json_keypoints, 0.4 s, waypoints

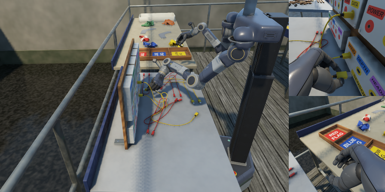R 456 -465 247, 49 37 -79, 64 -77 4, 26, tips 15 26 124, 21 67 126, 4 67 125, -12 68 122, -28 70 109. L 603 104 85, 64 18 -74, 23 -97 -4, 6, tips 15 -30 124, 17 -56 126, 7 -45 63, -10 -43 56, -22 -41 51. Base. Camera 299 1327 809, 22 -82 -53, -97 -24 -3
{"right": {"points": [397.0, -509.7, 341.4, 441.4, -447.7, 246.0, 470.6, -482.9, 247.7], "thumb": [15.1, 26.3, 124.5], "index": [21.0, 66.9, 125.7], "middle": [4.0, 67.4, 125.2], "ring": [-12.4, 67.7, 121.7], "little": [-28.0, 70.4, 109.0]}, "left": {"points": [526.0, 81.9, 174.5, 606.2, 91.2, 84.7, 600.2, 116.2, 85.7], "thumb": [14.9, -29.8, 124.4], "index": [17.2, -56.4, 126.0], "middle": [6.7, -44.6, 62.7], "ring": [-10.2, -43.0, 56.2], "little": [-21.8, -41.4, 50.9]}, "base": [0.0, 0.0, 0.000]}

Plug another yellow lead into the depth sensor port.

{"right": {"points": [397.0, -509.8, 341.3, 441.5, -447.8, 246.0, 470.6, -482.8, 247.7], "thumb": [15.1, 25.8, 124.4], "index": [20.9, 66.5, 125.5], "middle": [4.1, 67.8, 125.0], "ring": [-12.5, 67.6, 121.8], "little": [-27.9, 70.8, 108.9]}, "left": {"points": [544.5, 87.7, 175.2, 621.4, 100.6, 83.5, 615.2, 119.6, 83.1], "thumb": [16.9, -43.2, 120.4], "index": [18.8, -43.3, 120.9], "middle": [6.6, -44.6, 62.7], "ring": [-10.6, -42.4, 55.6], "little": [-21.4, -41.4, 51.0]}, "base": [0.0, -0.2, 0.000]}
